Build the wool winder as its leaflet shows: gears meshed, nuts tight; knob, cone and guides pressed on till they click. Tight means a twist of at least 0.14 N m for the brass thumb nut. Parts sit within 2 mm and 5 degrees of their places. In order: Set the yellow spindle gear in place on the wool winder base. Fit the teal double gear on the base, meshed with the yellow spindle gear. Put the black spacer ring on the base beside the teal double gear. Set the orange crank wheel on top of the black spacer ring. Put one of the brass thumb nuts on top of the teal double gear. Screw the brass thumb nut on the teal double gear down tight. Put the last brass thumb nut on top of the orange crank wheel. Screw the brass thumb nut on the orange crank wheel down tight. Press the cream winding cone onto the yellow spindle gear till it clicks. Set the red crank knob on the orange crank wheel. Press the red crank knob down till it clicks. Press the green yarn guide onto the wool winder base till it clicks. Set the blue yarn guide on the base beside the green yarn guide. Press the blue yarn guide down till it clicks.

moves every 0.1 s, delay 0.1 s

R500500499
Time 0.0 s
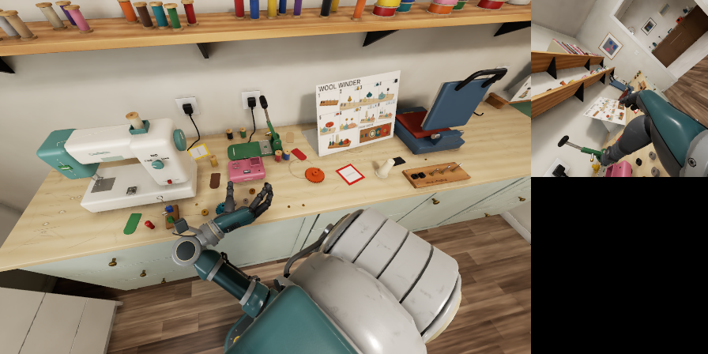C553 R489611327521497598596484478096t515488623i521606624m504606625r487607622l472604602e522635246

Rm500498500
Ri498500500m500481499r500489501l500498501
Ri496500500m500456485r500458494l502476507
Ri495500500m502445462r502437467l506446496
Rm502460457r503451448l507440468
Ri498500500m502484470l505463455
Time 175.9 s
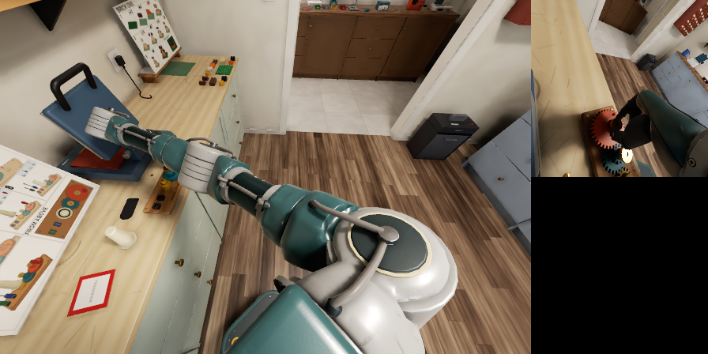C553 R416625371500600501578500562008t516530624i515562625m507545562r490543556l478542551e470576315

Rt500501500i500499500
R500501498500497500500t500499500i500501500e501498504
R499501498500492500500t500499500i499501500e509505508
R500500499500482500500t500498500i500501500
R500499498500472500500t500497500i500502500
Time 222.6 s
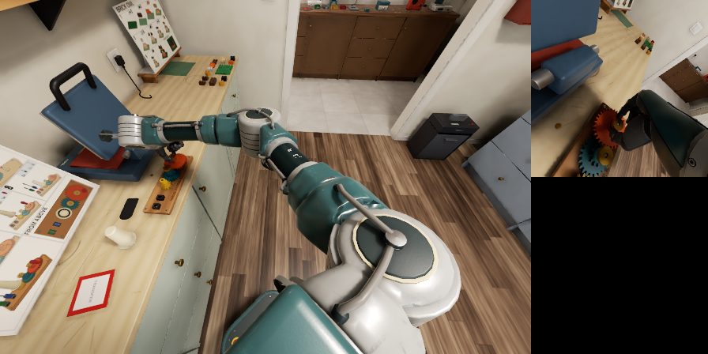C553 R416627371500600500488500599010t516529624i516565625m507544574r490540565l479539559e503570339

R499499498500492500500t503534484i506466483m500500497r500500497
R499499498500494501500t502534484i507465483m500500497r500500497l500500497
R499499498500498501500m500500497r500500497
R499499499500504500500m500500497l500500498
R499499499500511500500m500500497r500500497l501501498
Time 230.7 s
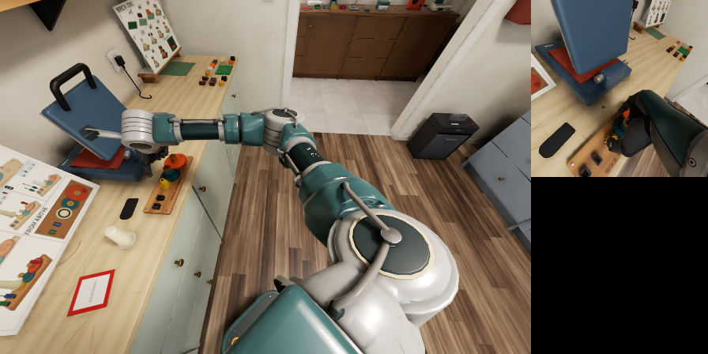C553 R409615346472594478465512593033t515513624i515580625m506543574r490540566l479539560e514574341

R495500470495484510500
R494501470495484510500
R495502469495484510500
R495503468496484510500
R495503466496485511500
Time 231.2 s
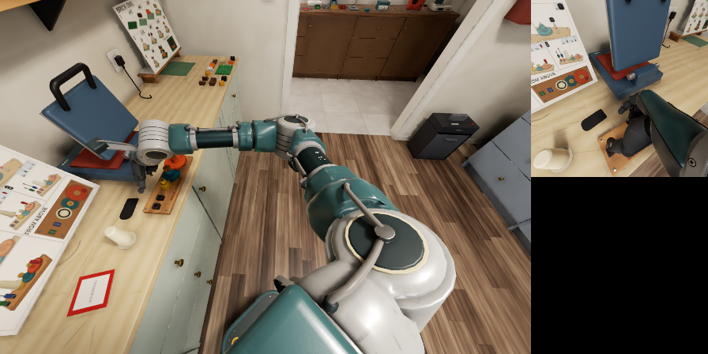C553 R405616330465585461438510577033t515513624i515580625m506543574r490540566l479539560e520579341

R496504465495485511500
R497505466495485510500
R497505467496486510500
R497504470497489509500
R497503475497491507500e501505498
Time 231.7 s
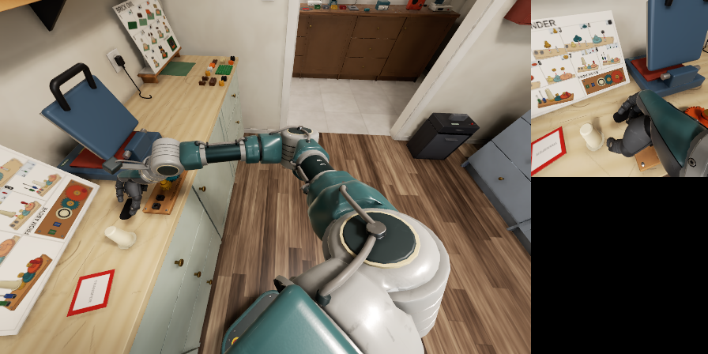C553 R403617313462575446419502559033t515513624i515580625m506543574r490540566l479539560e523586339

R498502485498495504500
hold
hold
hold
R496505491
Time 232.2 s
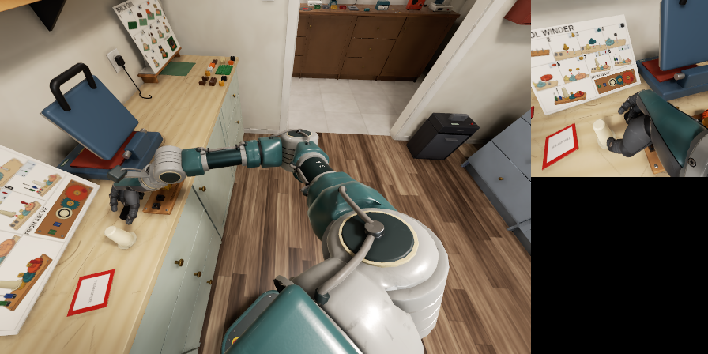C553 R403618309462573443417500555033t515513624i515580625m506543574r490540566l479539560e523586338

R492511484
R490515481
R491516483
R492515486
R494512488t500503500i499498500
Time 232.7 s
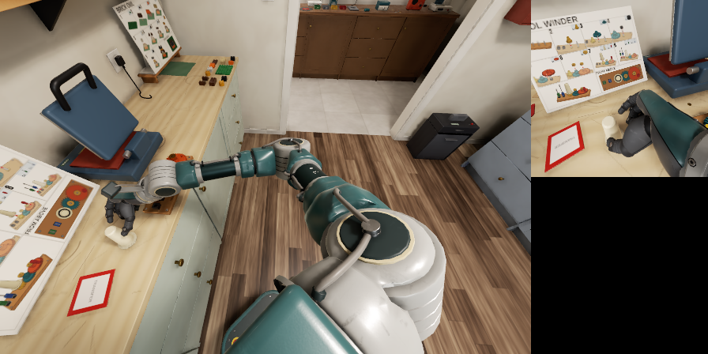C553 R399625302462573443417500555033t515513624i515580625m506543574r490540566l479539560e518592335

R496508492t500506500i499495500
R498504495i500495500
R499502497t500504500i500495500
Rt500503500i500496500
Rt500503500i500496500
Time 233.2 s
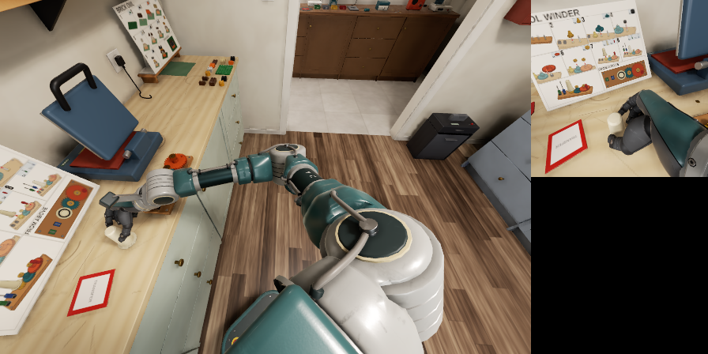C553 R397628300462573443417500555023t515520624i515573625m507543574r490540566l479539560e517594333

Rt500503500i500496500
Rt500503500i500496500
Rt500503500i500496500
Rt500503500i500496500
Rt500503500i500498500
Ri501496499
Rt501512498i502487497m500500497r500500498l500501498
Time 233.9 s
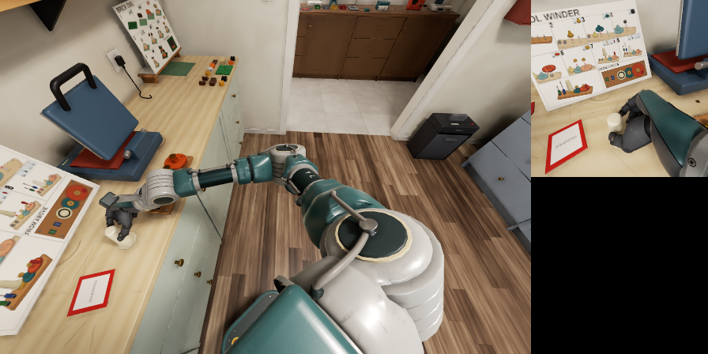C553 R397628300462573443417500555017t515524624i515568625m507543574r490540566l479539560e517594333

R500498499t502520494i503480493r500500497l501500497
R500492499t502522494i503479493m500500497r500500497l501501497
R501486500t502523493i503478493m500500497r500500497l501501497
R504482505500502500500m500500497r500500497
R507480513500505500500m500500497r500500497l500500498
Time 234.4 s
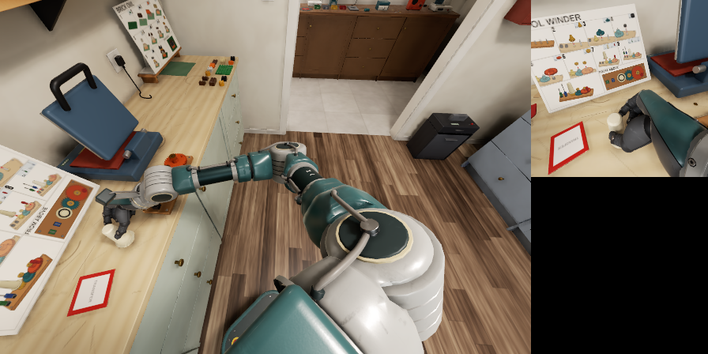C553 R398623301462573443417500556014t515525624i515566625m507544569r490540561l479540555e517592335

R511480522499507501500m500500497r500500497l500500498
R516481530499508501500e522488509
R520482536499509501500m500500497r500501497l500501498e526486509
R522482540500510500500e528488507
R523484541500511500500e527489505
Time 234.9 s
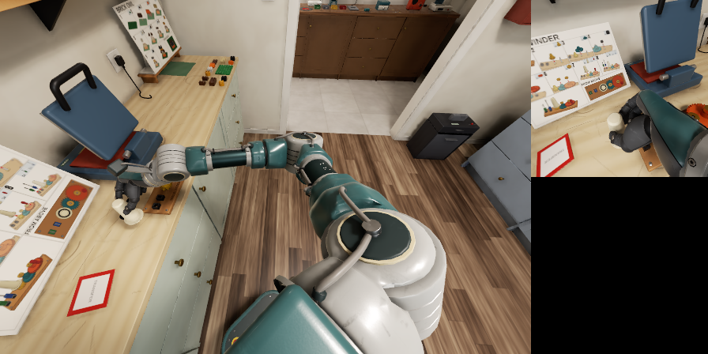C553 R406613318452572449427500568014t515525624i515566625m507544565r490541557l479541552e529587338

R524486541500512500500m500501498r499501499l500501499e528489504
R524486542500513500500e527488503
R524488542500513499500e526489502
R523490539501512499500r500502499e523490501
R521494536501512499500e520492500
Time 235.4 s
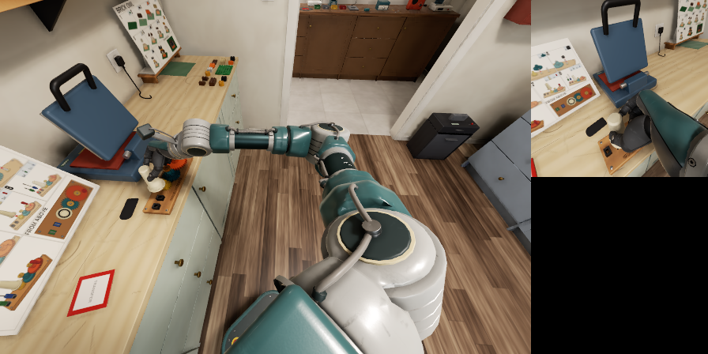C553 R418606341442572461444500583015t515525624i515566625m507545563r490542556l478542551e543581340

R517500529501511499500
R513507521500509499500
R507506511
hold
R499499499501500500500
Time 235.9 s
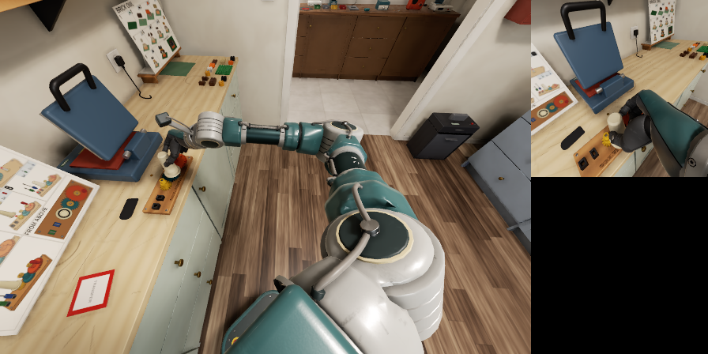C553 R424608351439573469455501589015t515525624i515566625m507545563r490543556l478542551e547580339

hold
hold
R491501497497500499500
R482501496495500498500
R478502496493500497500
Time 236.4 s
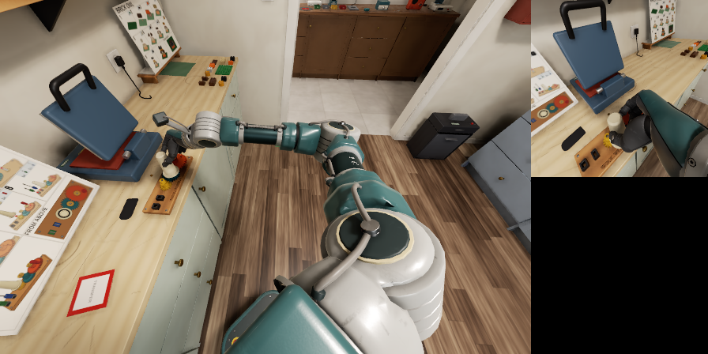C553 R420608351440572466455504589015t515525624i515566625m507545563r490543556l478542551e543581340

R480504497493500496500
R484505498493500496500
R488506497493500497500
R492507498494500497500
R495507498496500498500
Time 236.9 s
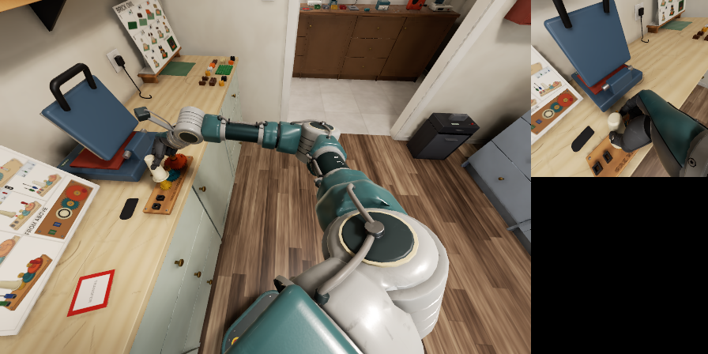C553 R413612350444571457456519588015t515525624i515566625m507545563r490543556l478542551e533582340

R498506498498500499500
R500505498
R500503499
R500503499
R500502498
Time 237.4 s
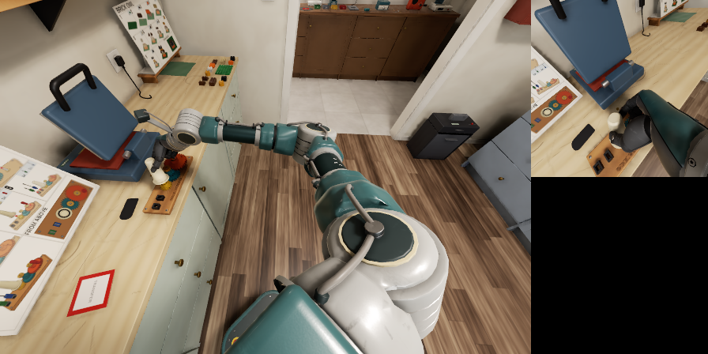C553 R412614350445571455456521587015t515525624i515566625m507545563r490543556l478542551e532583340

R501501496
R502501496
R502501495501501500500
R502500493506501503500
R504499490512500506500
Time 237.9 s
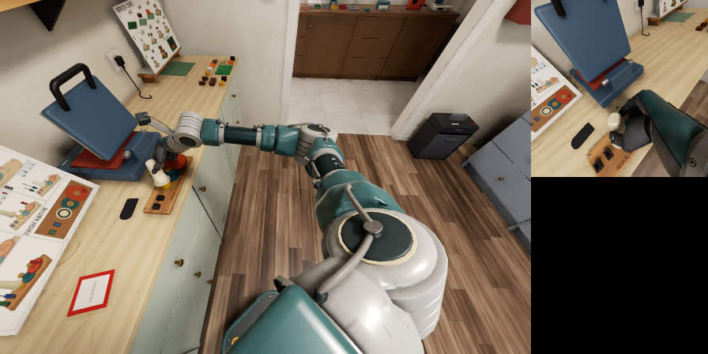C553 R413615348444571458456517588015t515526624i515566625m507545563r490543556l478542551e534584339

R505499490514500507500e514506497
R504499491514500507500
hold
R499501498
R498500500499500500500
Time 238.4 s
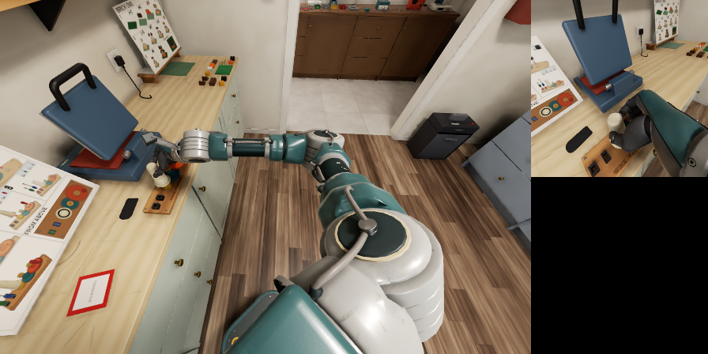C553 R414615346438573471455497589015t515526624i515566625m507545563r490543556l478542551e538587338

hold
hold
hold
hold
hold
R500502499t504526491i504474490
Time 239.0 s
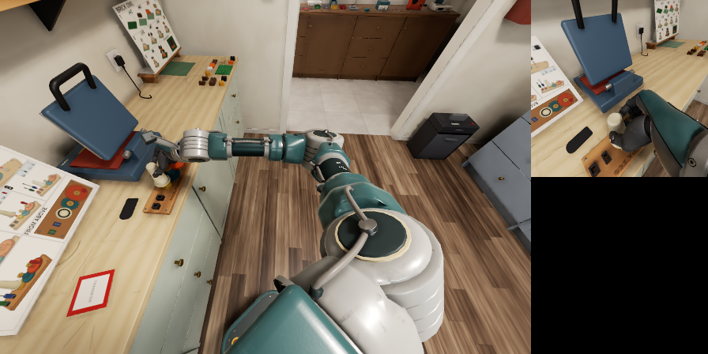C553 R414615346438572470455498589015t515526624i515566625m507545563r490543556l478542551e538587338

R500503498t505535486i506465484
R500504498t505537485i507464483
R500505498t505538484i508463482
R500507499i507463482
R500508498
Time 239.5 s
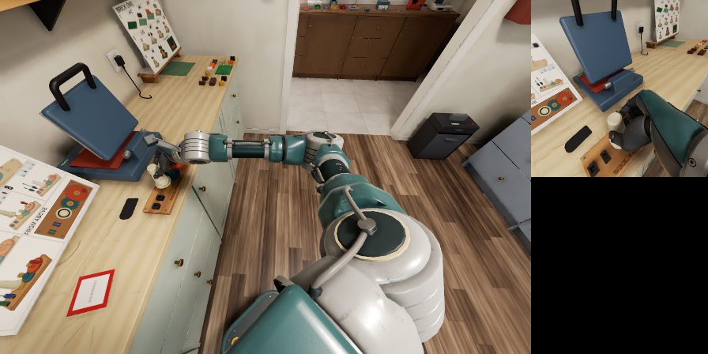C553 R414617346437572470455498589014t516526624i515566625m507545563r490543556l478542551e538588338

R500511498
R500514498
R499516498
R500517498
hold
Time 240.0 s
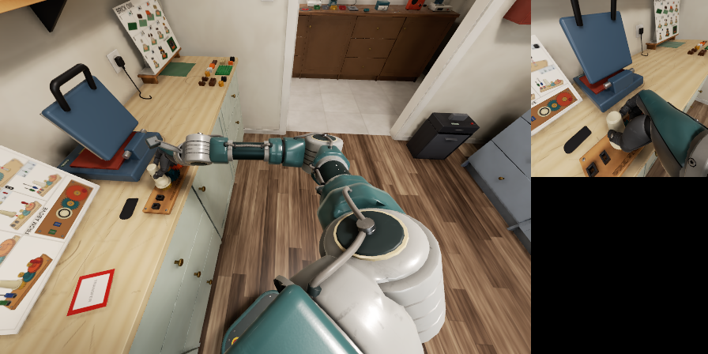C553 R413618347436571471455496589014t519526624i515566625m507545563r490543556l478542551e537589338

hold
R499516497
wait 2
R499510497
R499504497
R499500497
R499498497
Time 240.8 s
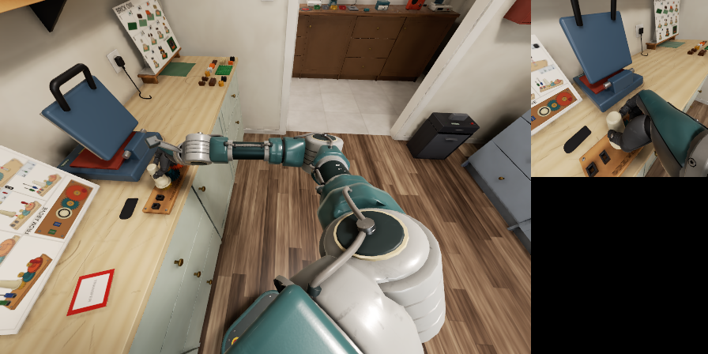C553 R414617347437572471455497589014t518526624i515566625m507545563r490543556l478542551e538588338

R500497497
R500496497
hold
R500497498
R500498498
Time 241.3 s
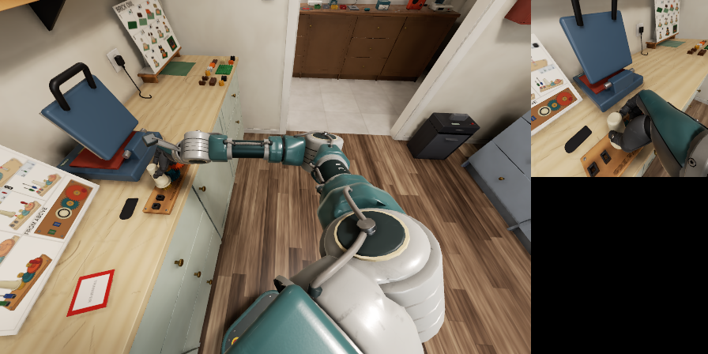C553 R414616346438572470455498589014t516526624i515566625m507545563r490543556l478542551e538588338

hold
hold
R500498498
hold
R500503498
R500509498
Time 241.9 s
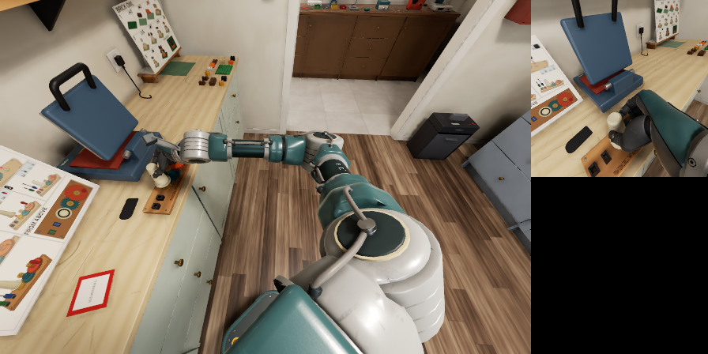C553 R414616346438572470455498589014t516526624i515566625m507545563r490543556l478542551e538588338

R500513499
R500514499t505538483e500502499
R500517498
R499519498t501538484
R499519498
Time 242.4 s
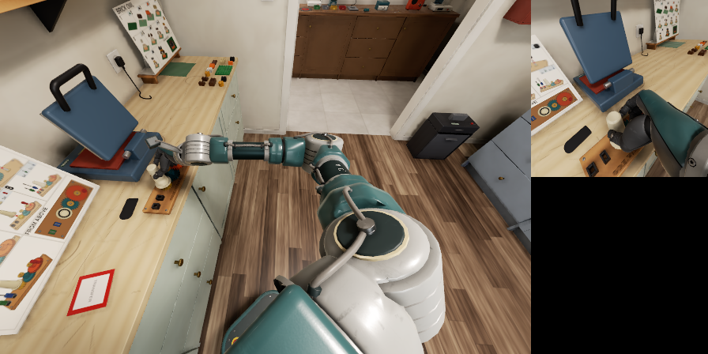C553 R413618347436571471455496589014t520526624i516566625m507545563r490543556l478542551e537589338

hold
hold
R499512498
R499505498
R499501497
R499498497
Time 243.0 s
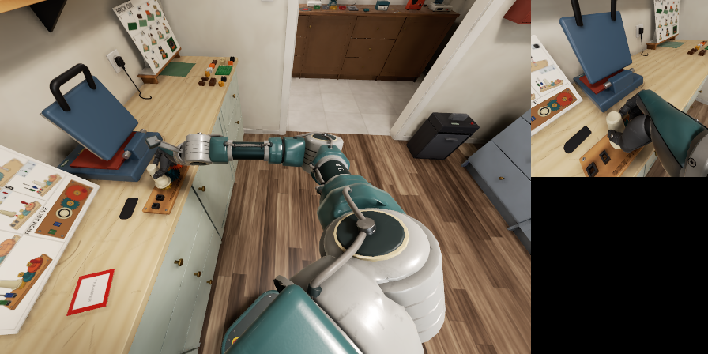C553 R413617347437572471455497589014t518526624i515566625m507545563r490543556l478542551e537588338

R500497497
R500496498
R500496498t504538484
hold
hold
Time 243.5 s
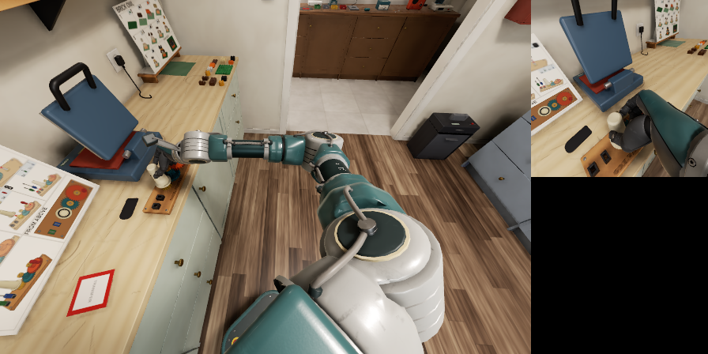C553 R414616346438572470455498589014t516526624i515566625m507545563r490543556l478542551e538587338

hold
R500498498
Rt506538483
R500503499
R500510499
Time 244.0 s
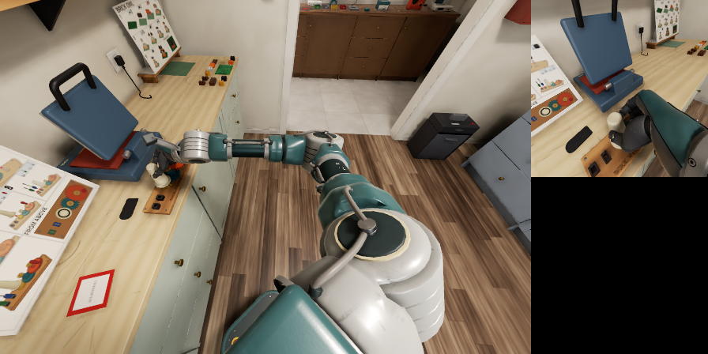C553 R414616346438572471455498590014t517526624i515566625m507545563r490543556l478542551e538587338

R500514498
R500515498
R499519498
R499521497t501537484
R499521497
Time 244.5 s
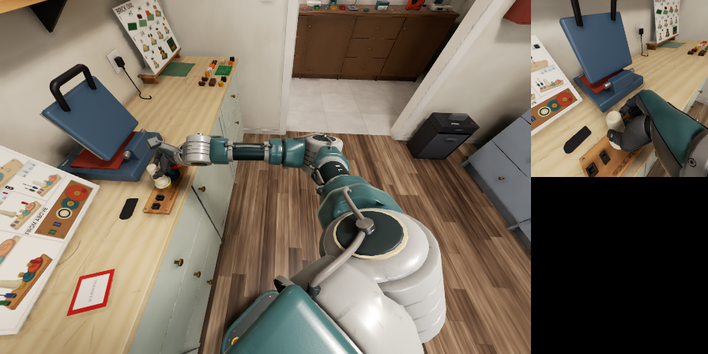C553 R413618347436571471455496589014t520526624i516566625m507545563r490543556l478542551e537590338

R499521497
hold
hold
R499513497
R499506497
R499502497e499495502
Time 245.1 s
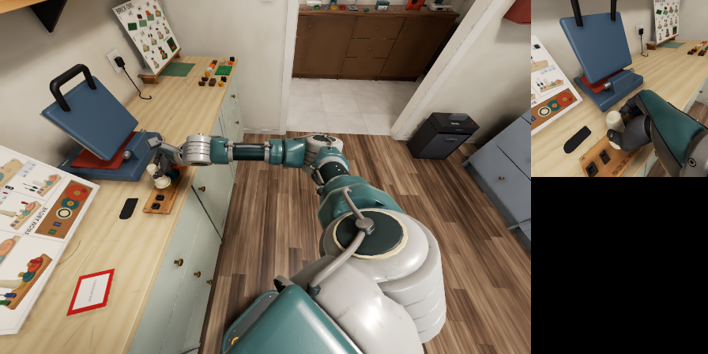C553 R413618347436572471455497589014t520526624i515566625m507545563r490543556l478542551e537589338

R499499497e500493503
R499497497e500496502
R499496497
R500496497
hold
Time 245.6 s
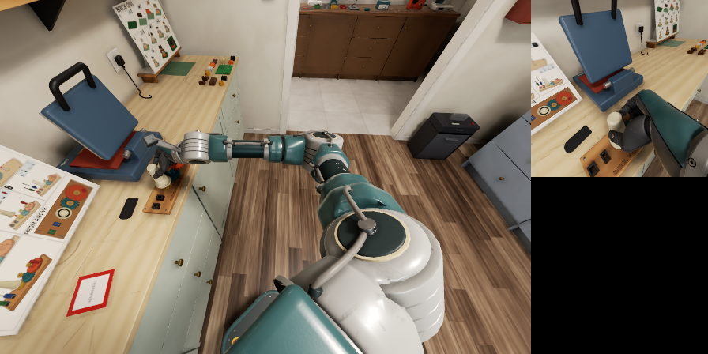C553 R414617346438573470455498590014t516526624i515566625m507545563r490543556l478542551e538587338

hold
hold
R500498498t505537484
hold
R499503498
R499511498
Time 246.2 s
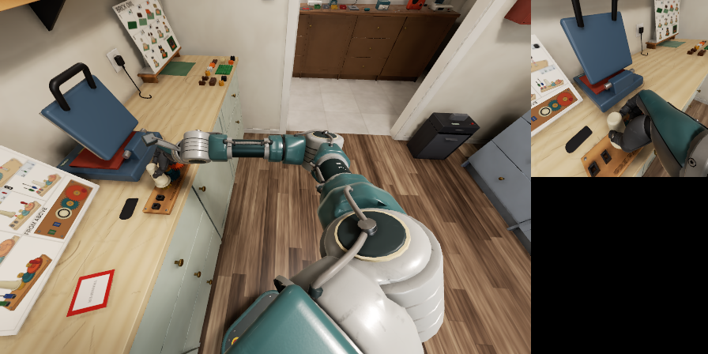C553 R414616346437572471455498589014t517526624i515566625m507545563r490543556l478542551e538587338

R500516498
R500517498
R499521498
R499524498t501537484
hold
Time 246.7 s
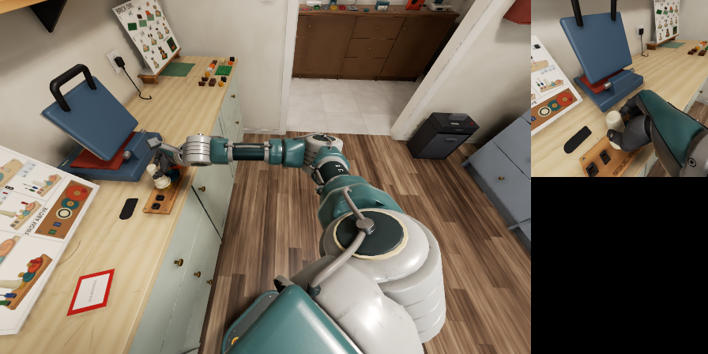C553 R413618347436571471455496589014t521526624i516566625m507545563r490543556l478542551e537590338

R499523497
hold
hold
R499514497
R499507497
R498502497
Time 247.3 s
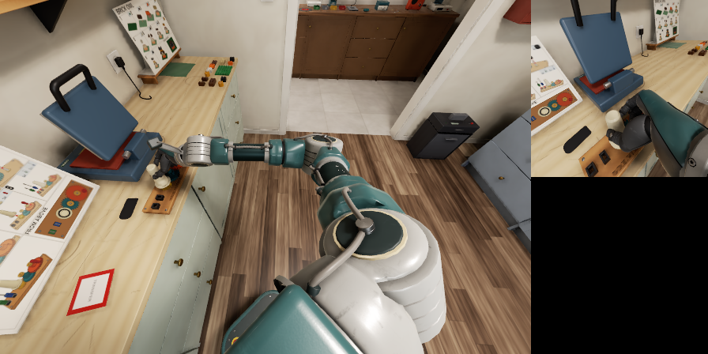C553 R413618347436571471455496589014t521526624i515566625m507545563r490543556l478542551e537589338

R499499497
R499497497
R499496497
R499496497
hold
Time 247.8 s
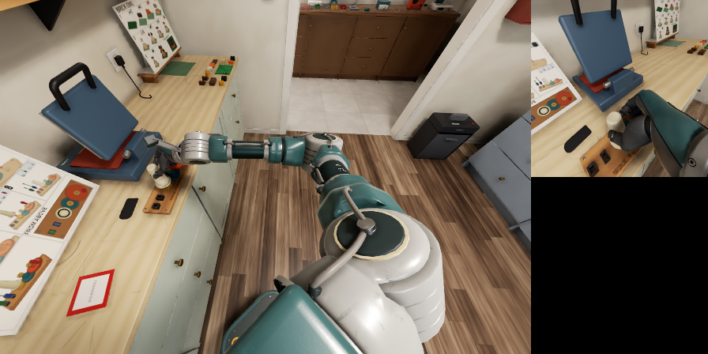C553 R414617346438573470456498590014t517526624i515566625m507545563r490543556l478542551e538588337

hold
hold
R500500498t503529489i505470488
R500503498t501510498i502489498
R499503498t500499500i499500500
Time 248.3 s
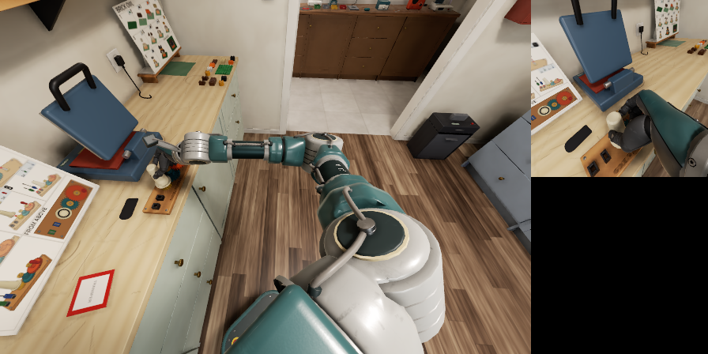C553 R414617346438572470455498590014t518526624i518567626m507545563r490543556l478542551e538588337

Ri497501499e500498501
Rt499498499i499501499
R501500500t500498500i500501500
R507494502t500494500i500505500m500500502r500499501l500499501
R512487504t499497500i500503500m500499504r500499502
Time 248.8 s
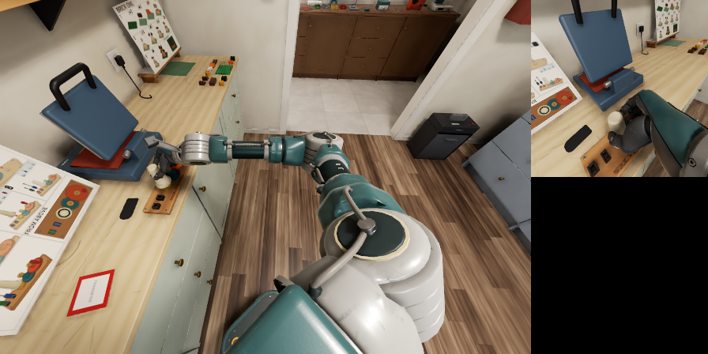C553 R415617346438572470455498589021t517522624i515571626m507545563r490543556l478542551e539587338

R514482505500501500500t499500500i500500499m500499506r500497503l500500503
R513482504500503500500t499502500i500498500m500500506r500498506l500499504
R512484500500508501500m500500506r500499504
R511486495500512501500t499501500r500500503l501498504
R512488492500515501500r500500502
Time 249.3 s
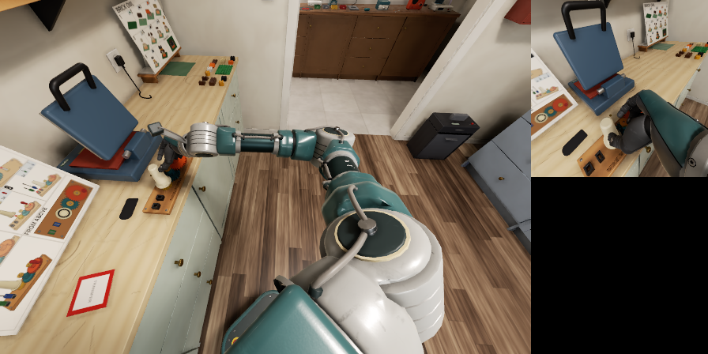C553 R421608348434572477465498594020t516522624i515571625m507543572r490540562l478540556e544585338

R512489490500516501500m499500502r500500502l501499503
R511492490500515501500r500500502e498504498
R510495491500513500500t500501501r500500502
R506497495500508500500r500500502
hold
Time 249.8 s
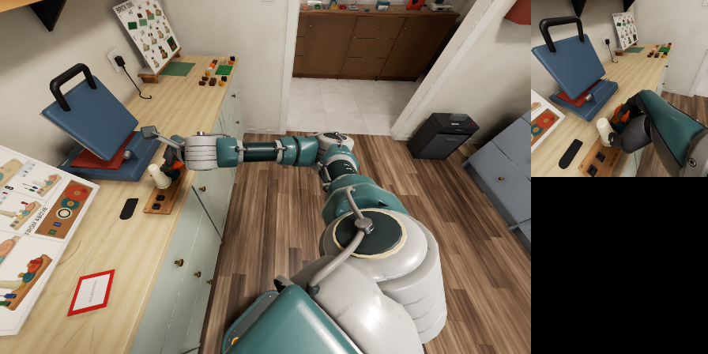C553 R427605345430571493488498599019t515523625i515571625m506543574r490540565l479539559e544588337

hold
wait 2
R500500498
R499501498
hold
hold
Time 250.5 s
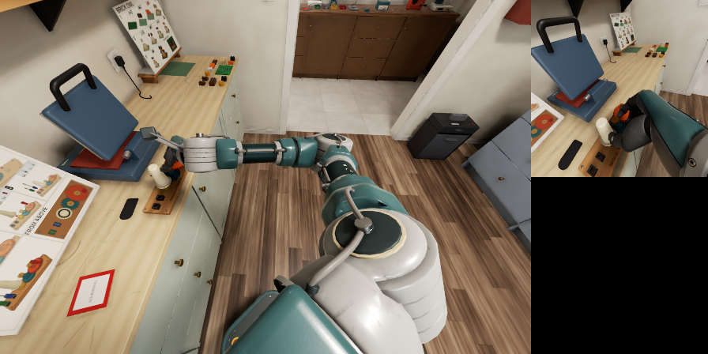C553 R426605345430571493488498599019t515523625i515571625m506543574r490540566l479539559e543588337

hold
B499502501
B496506505
B492513509
B488521514
B483528519
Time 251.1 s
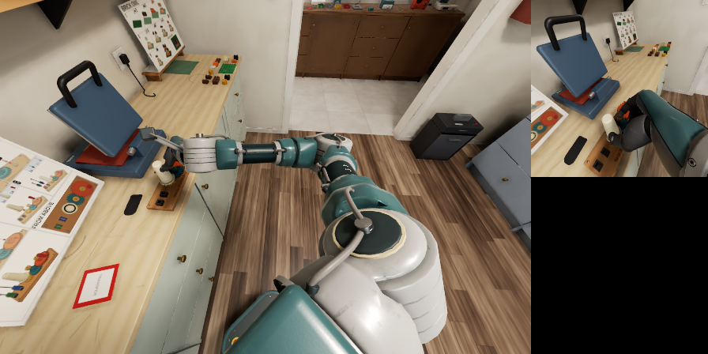C553 R426605344430571493488498599019t515523625i515571625m506543574r490540566l479539559e543588336

B479534524
B475539528
B472544531
B469548535
B467552538
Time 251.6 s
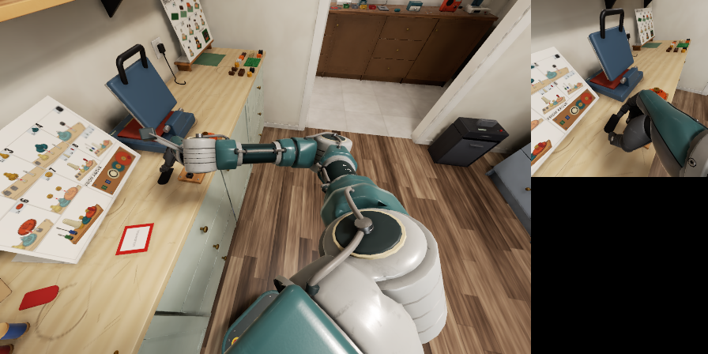C553 R426605345430571493488498599019t515523625i515571625m506543574r490540566l479539559e543588336

B465556540
B463559542
B461560543
B460561544
B460561544
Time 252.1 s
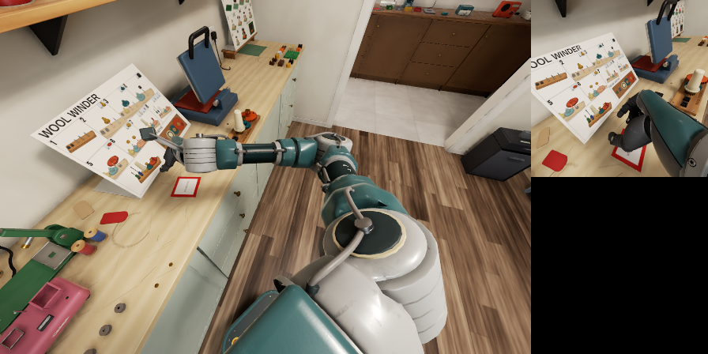C553 R427605345430571493488498599019t515523625i515571625m506543574r490540566l479539559e544588337

B461561544
B462560543
B463558541
B465555539
B468551536
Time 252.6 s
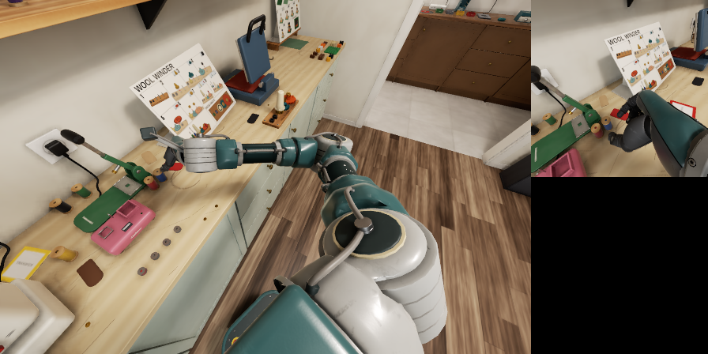C553 R427605345430571493488498599019t515523625i515571625m506543574r490540566l479539559e544588337

B470547533
B473542530
B477536527
B481530522
B485524517
